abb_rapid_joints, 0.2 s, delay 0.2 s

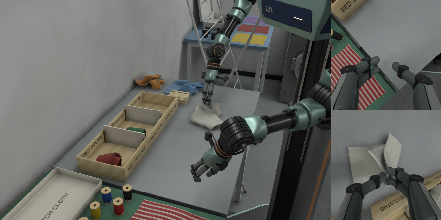R joints -59 50 109 67 -23 -56, 182 -347 90, 32 35 -88, 59 65 47, 0, tips 0 -7 142, 12 8 145, -12 8 145. L joints 0 -3 90 21 -81 -2, 450 120 107, 15 -41 -90, -99 -3 -15, 25, tips 0 22 146, 12 -21 147, -12 -21 147. Torso joints 940. Base. Camera 854 809 800, -32 -81 -50, -93 38 -1
T_ROB_R: MoveAbsJ [-59.0,49.7,108.6,67.3,-23.2,-56.1], vmax, fine, tool0;
T_ROB_R: g_MoveTo 0.0;
T_ROB_R: Set_thumb [0.0,-6.9,142.5];
T_ROB_R: Set_index [11.5,7.5,145.1];
T_ROB_R: Set_middle [-11.5,7.7,144.8];
T_ROB_L: MoveAbsJ [-0.2,-3.3,89.9,21.5,-81.1,-2.1], vmax, fine, tool0;
T_ROB_L: g_MoveTo 25.2;
T_ROB_L: Set_thumb [0.0,21.6,145.6];
T_ROB_L: Set_index [11.5,-20.7,146.7];
T_ROB_L: Set_middle [-11.5,-20.7,146.7];
Set_torso [940.1];
Set_base [0.0,0.0,0.0];

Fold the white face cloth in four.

T_ROB_R: MoveAbsJ [-54.7,47.1,116.8,44.4,-37.7,-33.7], vmax, fine, tool0;
T_ROB_R: g_MoveTo 0.2;
T_ROB_R: Set_thumb [0.0,-4.7,141.6];
T_ROB_R: Set_index [11.5,4.7,144.0];
T_ROB_R: Set_middle [-11.5,5.7,143.8];
T_ROB_L: g_MoveTo 25.4;
T_ROB_L: Set_thumb [0.0,21.1,145.6];
T_ROB_L: Set_index [11.5,-20.8,146.6];
T_ROB_L: Set_middle [-11.5,-20.9,146.6];
